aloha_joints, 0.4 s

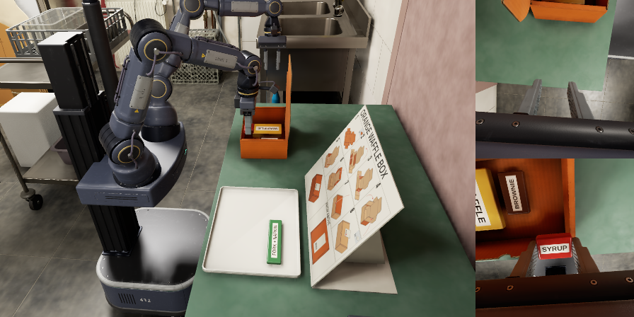R joints -39 33 -10 90 -13 68 35, 441 -24 111, 0 -1 -100, 2 -100 1, 47. L joints 14 25 2 66 -6 88 -102, 506 341 183, 0 -26 -96, -100 0 0, 36. Torso joints 379. Base. Camera 546 -1113 744, -11 81 -57, 99 11 -4
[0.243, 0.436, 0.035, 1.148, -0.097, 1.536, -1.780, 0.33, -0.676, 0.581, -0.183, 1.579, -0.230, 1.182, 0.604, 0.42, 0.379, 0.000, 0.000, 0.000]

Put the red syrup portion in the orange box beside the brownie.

[0.243, 0.436, 0.035, 1.148, -0.097, 1.537, -1.780, 0.33, -0.697, 0.648, -0.169, 1.524, -0.214, 1.169, 0.644, 0.34, 0.379, 0.000, 0.000, 0.000]
